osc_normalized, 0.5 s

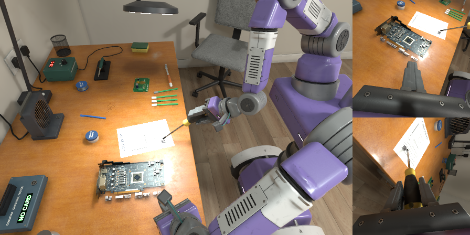R 477 -61 118, 66 -39 -65, 63 -19 75, 36. L 613 246 112, 33 -69 -64, -91 -42 0, 0. Camera 605 496 720, -7 -68 -73, -100 10 0

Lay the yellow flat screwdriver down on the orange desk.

[0.001, -0.011, 0.080, 0.029, 0.013, 0.015, 1.00, -0.028, 0.028, 0.018, 0.000, 0.000, 0.000, 0.98]
